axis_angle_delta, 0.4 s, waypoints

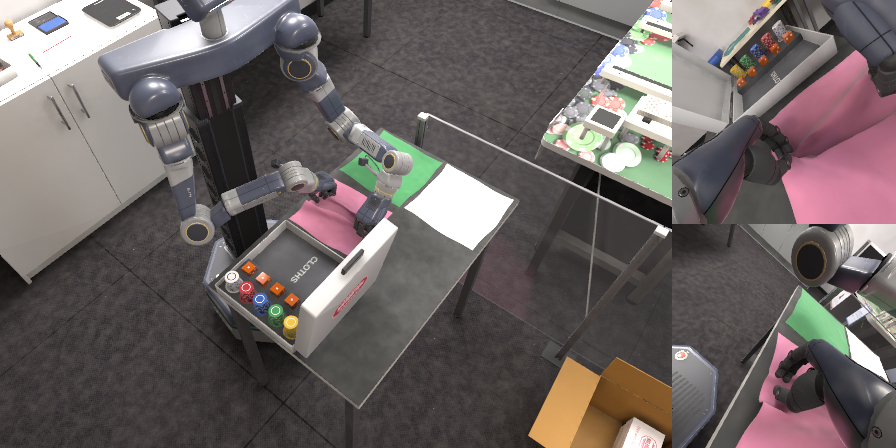R 244 134 15, 0 0 -100, -18 98 0, 9, tips 15 36 124, 23 60 125, 6 60 125, -10 40 66, -21 39 59. L 433 167 14, 0 0 -100, -18 98 0, 0, tips 17 -46 120, 23 -60 124, 6 -58 123, -9 -41 59, -21 -40 54. Base. Camera 1118 -474 1284, -48 37 -80, 63 78 -2

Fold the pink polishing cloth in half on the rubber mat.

right position: 0.0 0.0 -0.2; rotation: -0.94 0.26 0.22 0.1; gripper: 0.0; thumb: 0.3 2.8 -1.2; index: -0.2 -1.3 -0.5; middle: -0.1 -1.4 -0.7; ring: 0.0 0.0 -0.5; little: 0.1 0.0 -0.4
left position: 0.0 0.1 -0.1; rotation: 0.86 0.50 -0.08 0.2; thumb: 0.2 -1.7 -0.9; index: -0.2 1.2 -0.4; middle: -0.1 1.1 -0.5; ring: -0.1 -0.2 -0.3; little: 0.0 -0.1 -0.2
base: 0.0 0.0 0.0
